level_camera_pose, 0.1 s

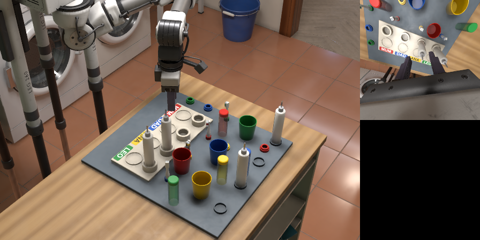R -28 926 1139, 0 100 0, -6 0 -100, 44. Base. Camera 1151, 0 66 75, 100 1 0
R493731535500600500494500400044 B500500500

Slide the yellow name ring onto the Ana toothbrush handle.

R501734536500600500508500400044
